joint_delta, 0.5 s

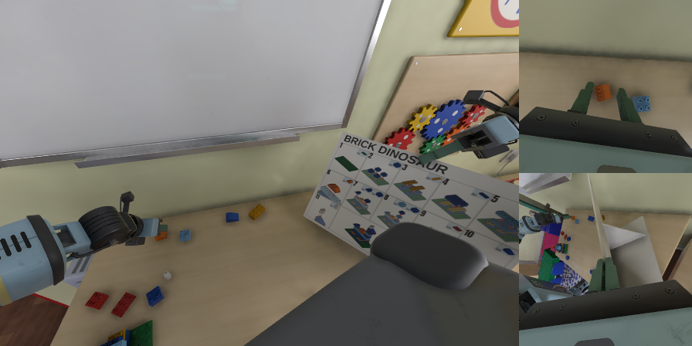R joints 145 117 -90 101 -55 98 -15, 288 -553 320, 43 59 -68, 32 -81 -49, 3. L joints 110 29 -111 88 -118 44 50, 622 112 50, 46 -23 -86, -43 -90 1, 43. Torso joints 427. Base. Camera 178 -40 565, 67 -36 -65, -47 -88 0

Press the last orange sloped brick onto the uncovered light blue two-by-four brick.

R500499500498502501501497 L499522509450730427082508
